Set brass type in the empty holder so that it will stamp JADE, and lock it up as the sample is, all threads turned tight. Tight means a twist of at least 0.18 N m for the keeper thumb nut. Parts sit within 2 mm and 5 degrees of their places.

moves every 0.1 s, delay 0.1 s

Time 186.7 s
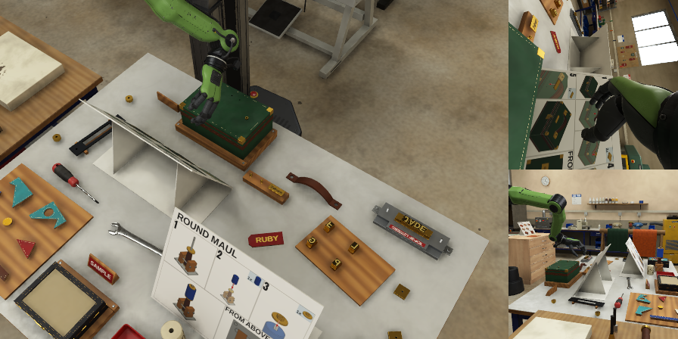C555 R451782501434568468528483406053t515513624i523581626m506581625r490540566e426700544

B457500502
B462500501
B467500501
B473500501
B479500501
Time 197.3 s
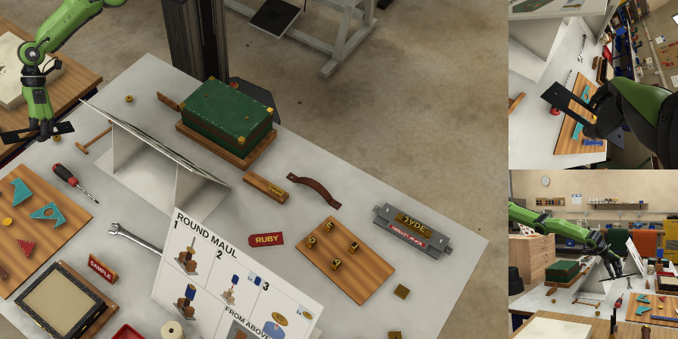C555 R340785486455587479550505413038t516519624i524572626m507572625r490543556e397726567

R515462459488506501500t500513498i499492498m499494498
R524464463491504496500t501516497i498490498m499493498
R531465466493503493500t501518497
R535465469494503490500t501518496m500493498
R538466471495502488500
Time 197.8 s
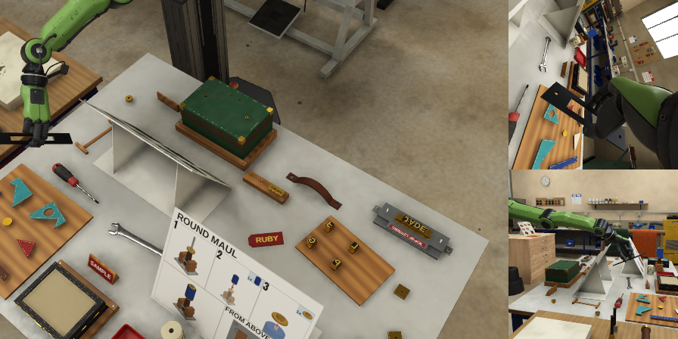C555 R351768468458585469543489410037t516519624i523571626m506572625r490543556e402720560

R541468474495501487500t501516497
R543471476495498486500
R547477480495493487500t500514497i499491498m500494498
R550483484495488489500i499492498
R553492490496484489500t500513497
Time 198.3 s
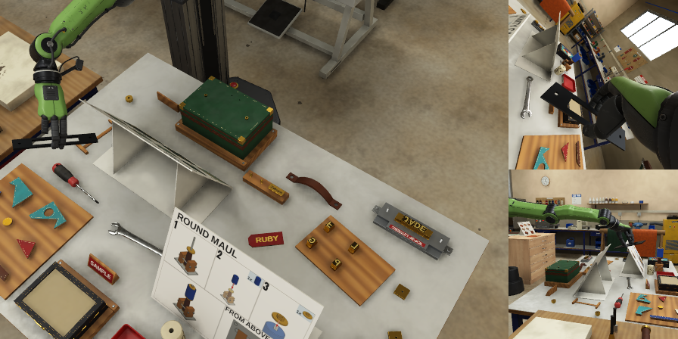C555 R375754454480590460542471414037t515519624i523571626m507572625r490543556e409713554

R554498496497481490500t501514497
R550501502497482489500t501517496
R543501505498484489500t502520496i499490498m499493498
R531500506500489491500t502522496m499492498
R520499506501493493500t502522495
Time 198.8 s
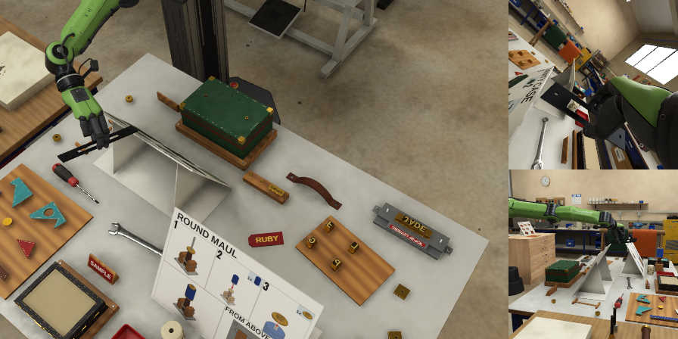C555 R402753452512588455559457432037t515520624i523571626m506572625r490543556e411713553

R511499504t501521495i499489497
R504499502500499498500t501518496i499490498
Rt501516497m500493498
Rt501515497i500492498m500494498
Rt501514497
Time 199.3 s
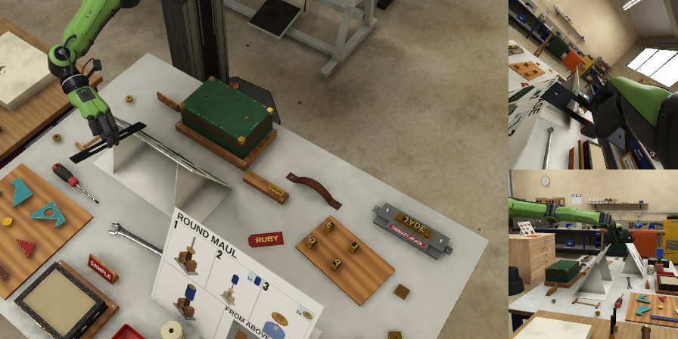C555 R405753453517588455559455434037t515520624i523571626m506572625r490543556e411713553

Rt501513497
hold
Rt501517497
Rt501521496i498490498m500492498
Rt502523495i498489498
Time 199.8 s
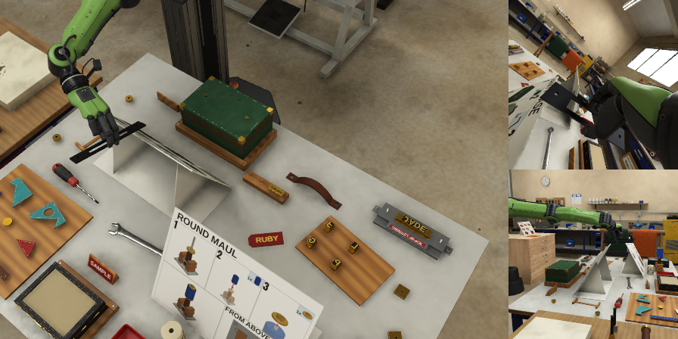C555 R405753453517588455559455433037t515519624i524571625m506571625r490543556e411713553

hold
R500498501t502520495
Rt501517497i499491498m500493498 B503500498
Rt501515497i499492498m500494498 B512500490
Rt501514497 B526499478
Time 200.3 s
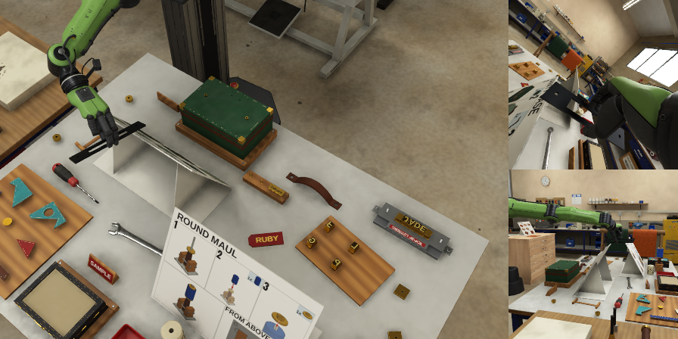C555 R405753453517588455559455433037t515519624i523571626m507572625r490543556e411713553

R502500500t501513497i500493498m499495498 B540499467
R502500499t501513498 B550498459
R502500499t502517497i499493499m500494499 B558498453
Rt502522495i499490498m500492498 B562497448
Rt502523495 B562497448
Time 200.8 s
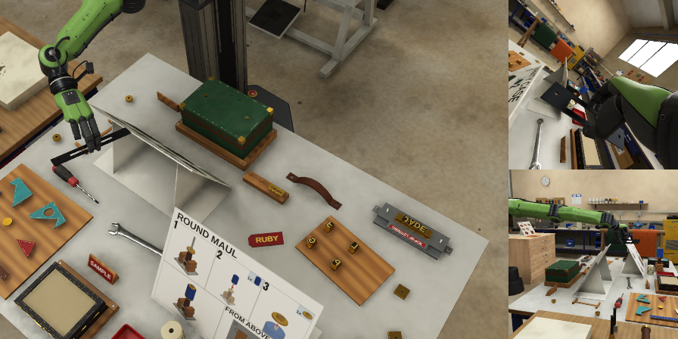C555 R394753449510588453549455426037t515519624i524571625m506572625r490543556e414713547

Rt502521495 B559497450
Rt501518496 B554498457
Rt501517497i498491498m499493498 B544498465
Rt501516497 B532499474
R499498502t501515497i499492498m500494498 B518499486
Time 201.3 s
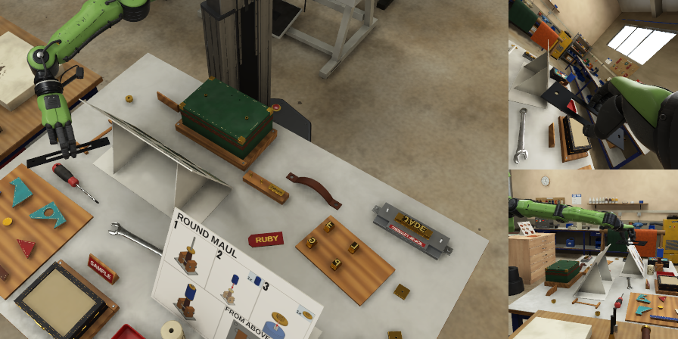C555 R381753445502588453536455418037t515519624i523571626m506572625r490543556e417713539

R500498502t501514497 B507500499
B506500511
Rt501515497 B513500524
Rt501518497 B522500536
R506500495t502519496i499491499m499493498 B529501549
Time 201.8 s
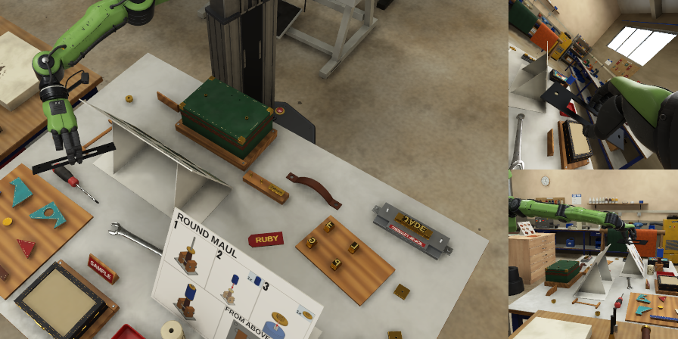C555 R390753438504588452538454420037t515519624i524571625m507571625r490543556e422713533

Rt502520496 B536502561
R504498499t502518496i499491498 B541502569
R503498501500500501500t501516497i499492498m500494498 B544503573
Rt501514497i499493498m500495498 B546503577
R502498501t501513498 B547503579
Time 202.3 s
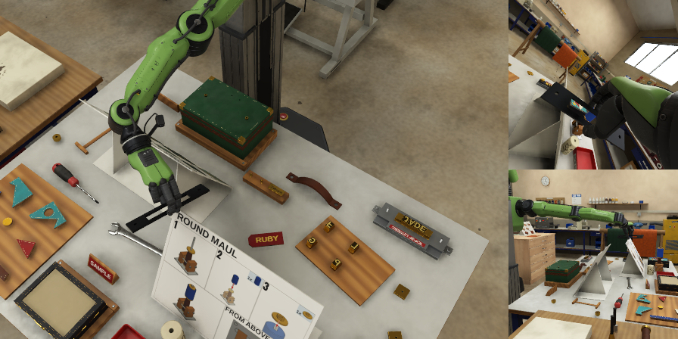C555 R456753401515588455557455431037t515519624i524571626m506571625r490543556e460713504

B546503577
Rt501516497 B544503575
Rt501518496i499492498m500494498 B541503569
Rt501519496i499491498 B537503561
Rm500493498 B531502549
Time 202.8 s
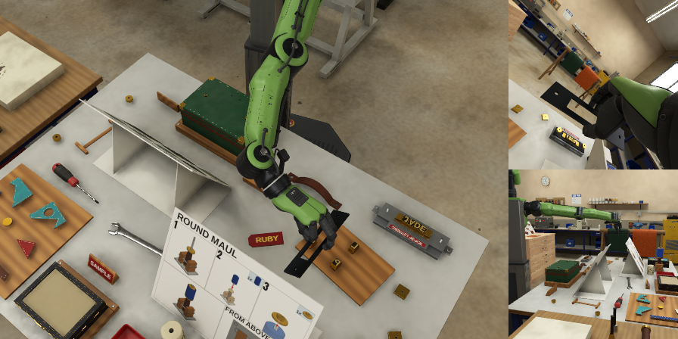C555 R538753381526588461573455449037t515519624i524571625m506571625r490543556e515713481

R497498502 B524501537
B515501524
R494498502 B507501513
R494498502
hold
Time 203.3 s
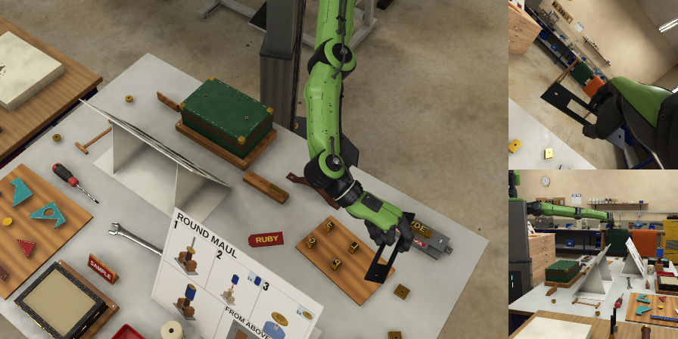C555 R570753379530588464578455457037t515519624i524571625m507571625r490543556e542713475

hold
hold
hold
hold
hold
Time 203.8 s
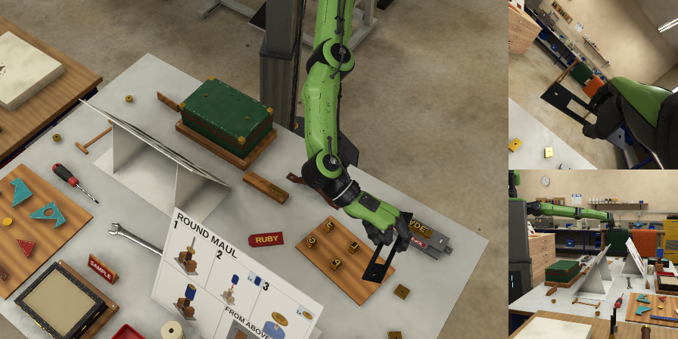C555 R569753379530588463578455457037t515519624i524571625m507571625r490543556e541713475

R506510498501503499500 B500500500
R515523495501508497500
R524536494502512496500
R529542495502515495500
R529544499502517495500
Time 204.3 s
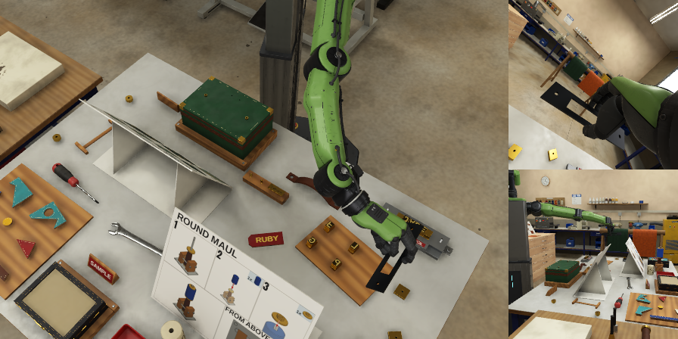C555 R576765377529588462570453446037t515519624i524571625m507571625r490543556e540716476

R528541503501518496500
R526536507501518497500
R524532510500519497500
R522529512500520497500
R521527516501520497500
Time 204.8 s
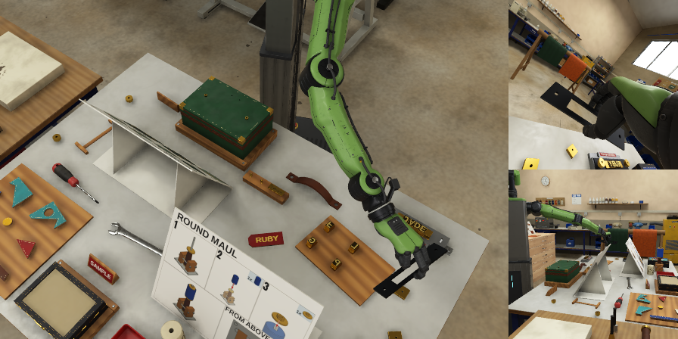C555 R589786379521587455544451425037t515519624i524571625m507571625r490543556e538727478

R519525520502520498500
R518523524504521498500
R518522529506522498500
R518521532508522499500
R517520535510523499500
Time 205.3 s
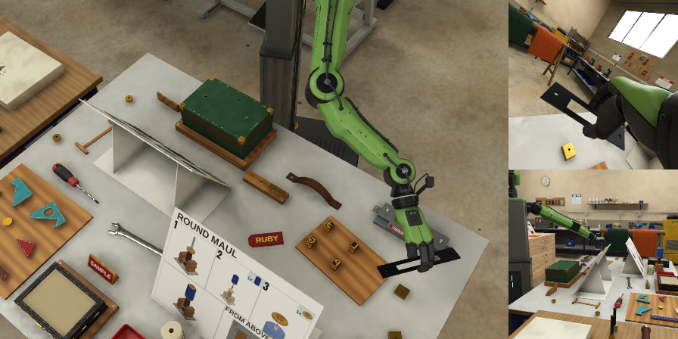C555 R599799391507590456510456411037t515519624i524571625m507571625r490543556e542741483

R516517537512524500500
R515514539514525501500
R514512542516525501500
R513513545517525501500
R512516546517524501500
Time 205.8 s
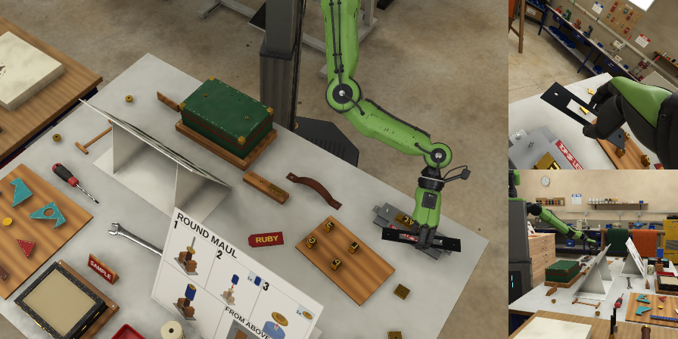C555 R607808413492598479468478408037t515519624i524571625m507572625r490543556e557755490

R509521542515521500500
R506523534511517500500
R503520524507512500500
R502514515504507499500
R501507507502503500500
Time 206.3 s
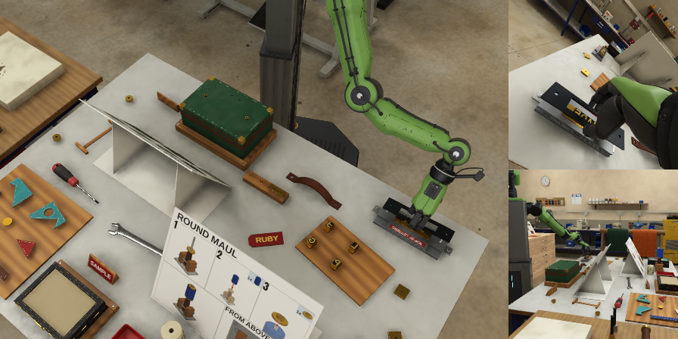C555 R611819432490599503441496420037t515519624i524571625m507572625r490543556e572761496

R500502502501501500500
hold
hold
hold
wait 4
R500499499
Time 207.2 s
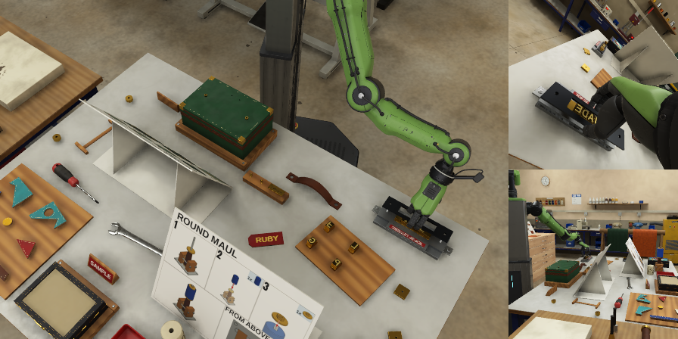C555 R611820433490599504439498421037t515519624i524571625m507572625r490543556e573762497

hold
hold
hold
R498500497
R495502494500501500500
R496503495
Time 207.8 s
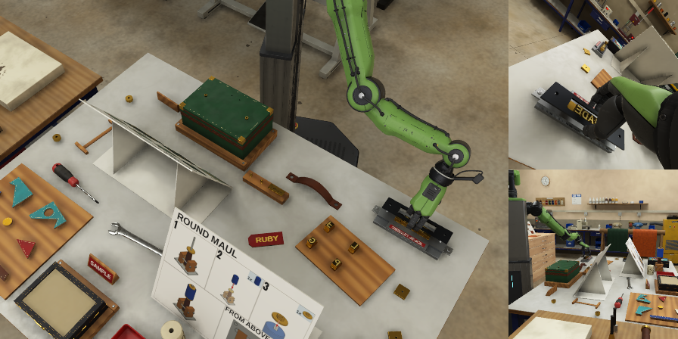C555 R611820431490599504439497421037t515519624i524571625m507572625r490543556e573761497

R499504498
R500504500
R500504501500500499500
R500504501
R500505500t503518496i499492498m499494498
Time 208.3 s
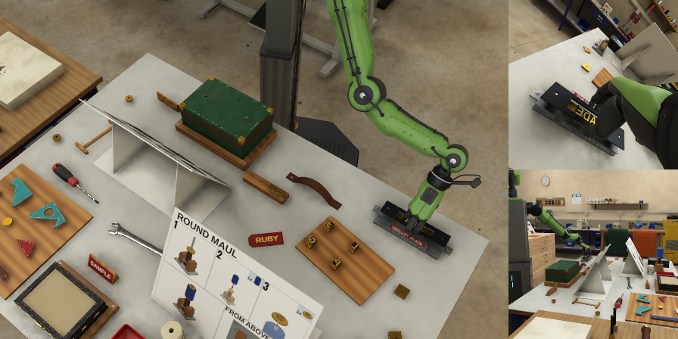C555 R610823430491600505439498421037t515519624i524571625m507572625r490543556e574761497

R500505500501500500500
R500504500
R501502500
R500501500500500500500t502520495i499490498m500492498
Rt502521495m500491498
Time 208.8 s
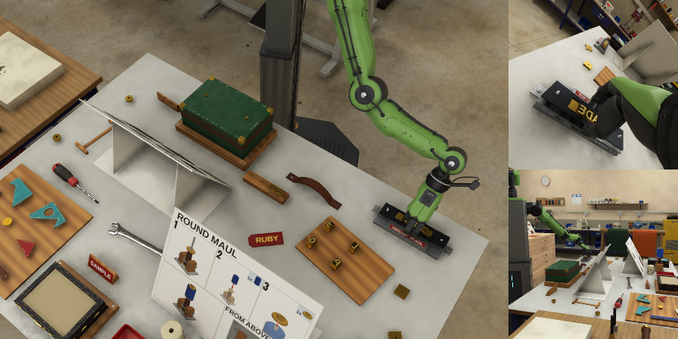C555 R610825430492599506439499421037t516520624i523571625m506572625r490543556e575761497

Rt502522495i499489498
Rm500491497
Rt502520495
Rt501515497i499492499m500494498
Rt500505500i500498500m500498500
Rt500499500i500501500m500501500
Rt500498500i500503500m500502500
Rt500498500i500504500m500504500
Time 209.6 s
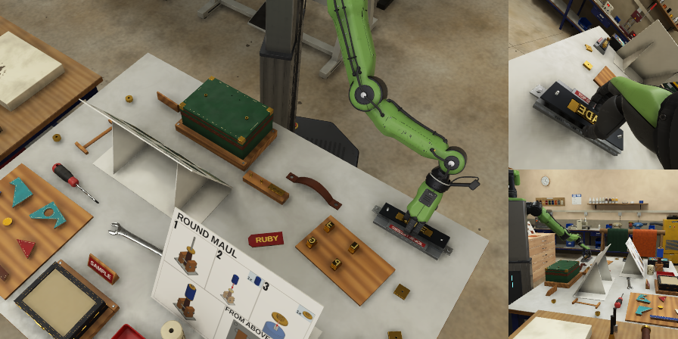C555 R610825430492600505439499421040t515517625i524571625m506572626r490543556e575761497

Rt500497500i500506500m500505500
Rt500497500i500508500m500505500r500498504
Rt500498500i500508500r500497506
Ri500506500r500498508
Ri500504500
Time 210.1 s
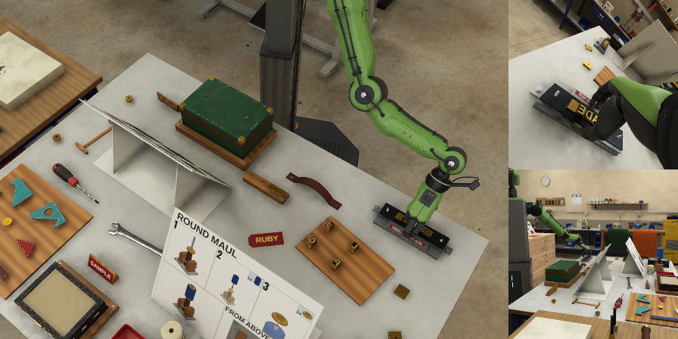C555 R610825430492599506439499421049t515514624i523579625m506578625r490540560e575761497

R501500500r500500504
R501495500t500501500
R501488500499501501500i501501501r500500502
R500478500499501502500i500498501
R501469499499501503500i500497500
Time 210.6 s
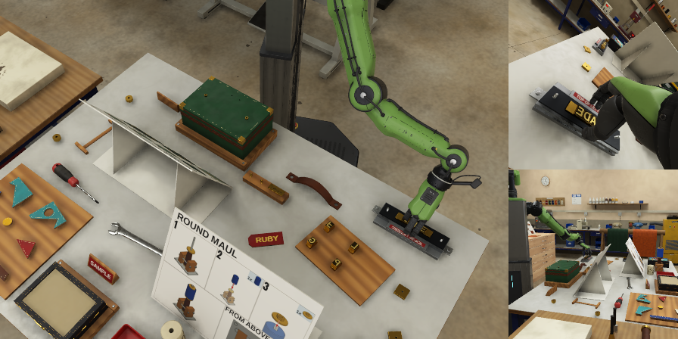C555 R610820430490599505438498422050t515515624i524582626m506579625r490540566e574760496

R503459489497503500500
R504451479495506497500
R504448475494507496500
R503447475494507495500
R502447475494507494500
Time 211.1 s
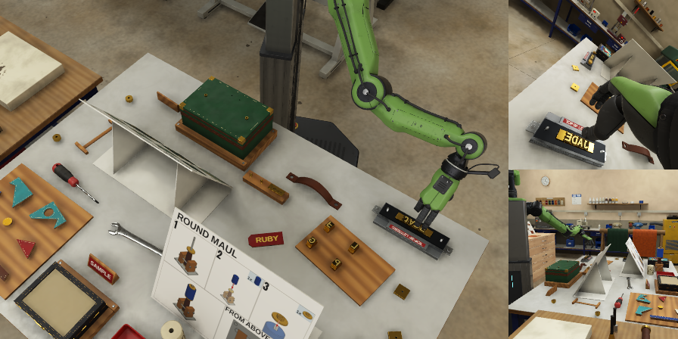C555 R612798421494600498432494427049t515515624i524579625m506579625r490540566e575753491

R501446476494507493500
R500446478494507493500
R499447480494506492500
R499452482494505492500
R498458485495504493500
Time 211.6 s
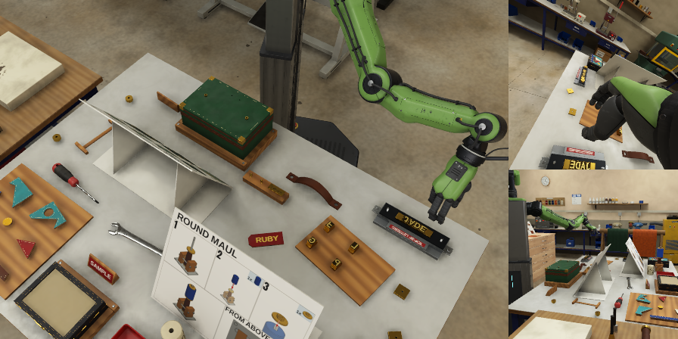C555 R612767408508599486422497438049t515515624i524579625m506579625r490540566e577738483

R498469489496503494500
R499480493498502496500
R500490497499501498500
hold
hold
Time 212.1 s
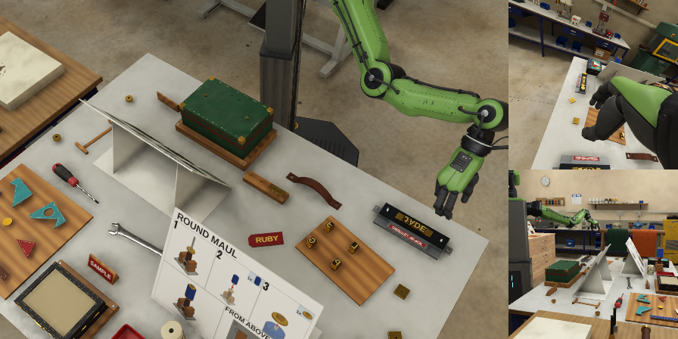C555 R612757404513597482420500440049t515515624i524579625m506579625r490540566e578733481

R500500500
hold
Rt500497500i500504501m499496498
Rt500489501i497513501m499479487
Rt500480500i495520500m499467468
Rt500477498i493519498m500472458
Rt500483497i494514497m501485467
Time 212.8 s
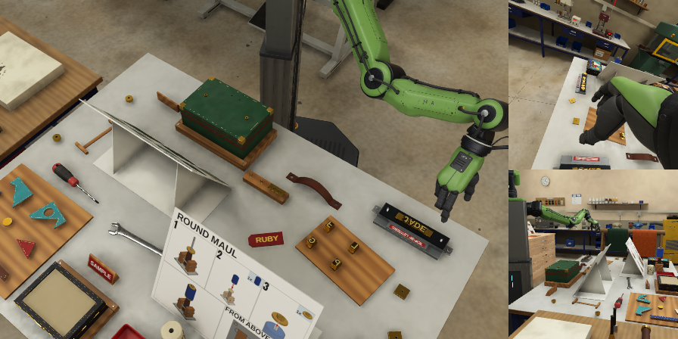C555 R612757404513597482420500440060t515497625i519598626m505547595r490540566e577733481

Rt500491498m501497480
hold
Rm500500496
hold
hold
B497500497
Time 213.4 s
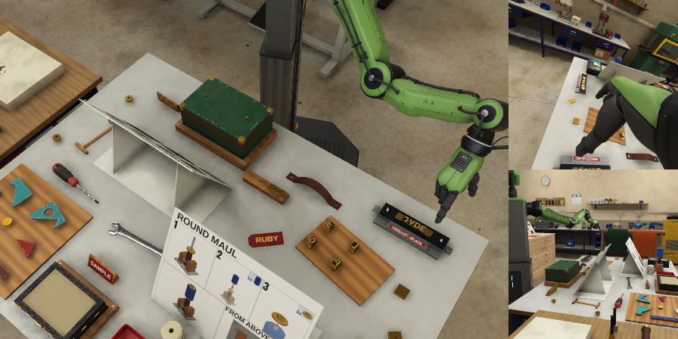C555 R612757404513597482420500440071t515488623i515605624m506543575r490540566e577733481

B490500488
B479500475
R495499500 B469501463
B460502452
R495498500 B451503443
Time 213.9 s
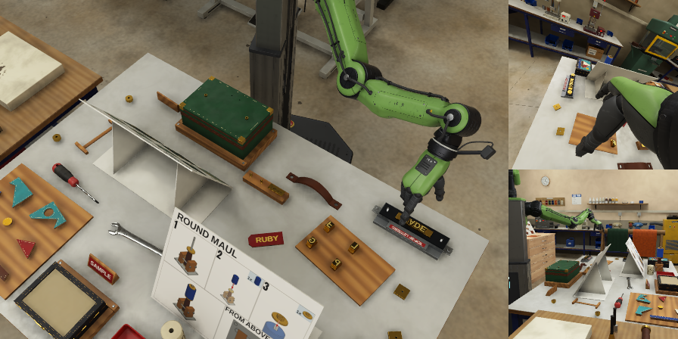C555 R585758402511598481415499447071t515488623i515605624m506543575r490540566e562733481

B444503436
R499498501 B439504430
B436504425
B434505422
B433505422
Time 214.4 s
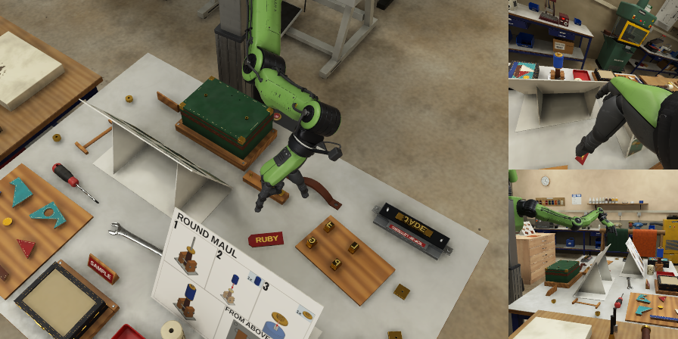C555 R503758411506597479404500470071t515488623i515605624m506543575r490540566e503733493

R500499501 B434505424
B438504429
B443504434
R503499501 B449503441
R503500500 B457503451
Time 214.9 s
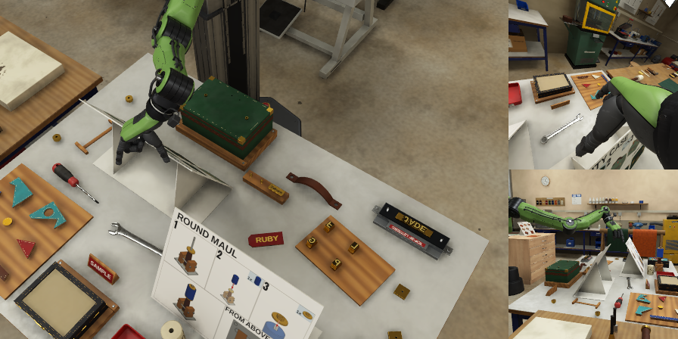C555 R415757447500597477400500499071t515488623i515605624m506543575r490540566e434733529

B466502461
R503501499 B475501473
R504501499 B486501485
R505501498 B495501491
B500501484
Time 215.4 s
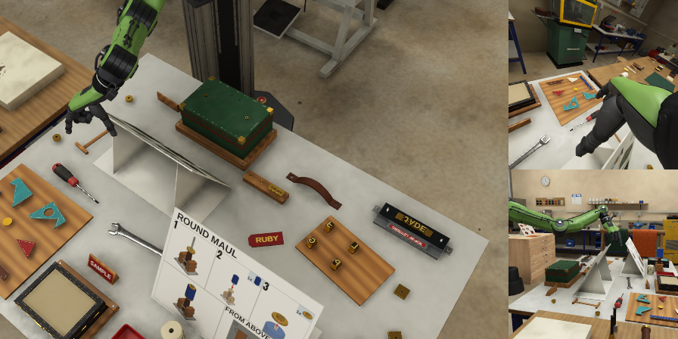C555 R391757463498597477400500508071t515488623i515605624m506543575r490540566e417733543

B501501467
R497499502 B500501449
R495498503 B499501438
B499501435
R500499500 B500501439
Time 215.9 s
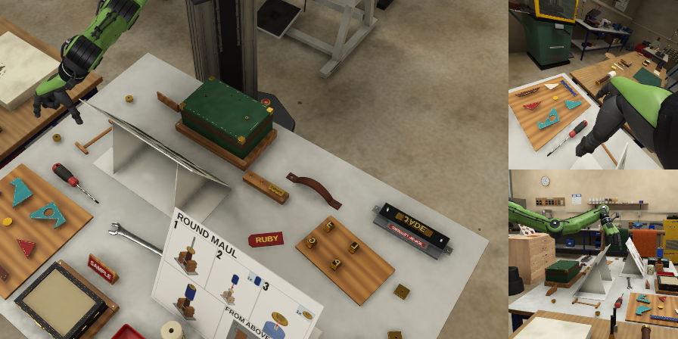C555 R363757479494597478403500524071t515488623i515605624m506543575r490540566e403733552

B500501450
B500501465
R502500500 B500501482
R502500500
R503500499
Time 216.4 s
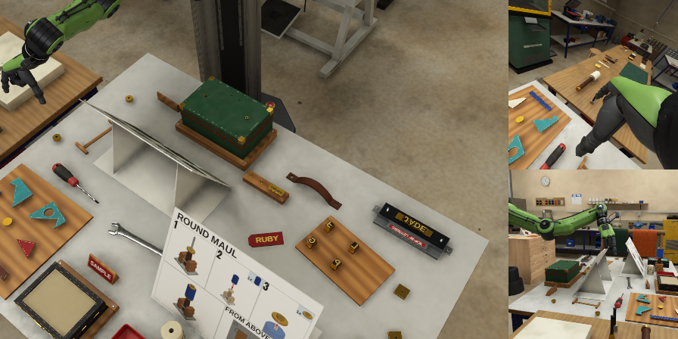C555 R340757496492597479407500537071t515488623i515605624m506543575r490540566e388733565

hold
hold
hold
B500500500
hold
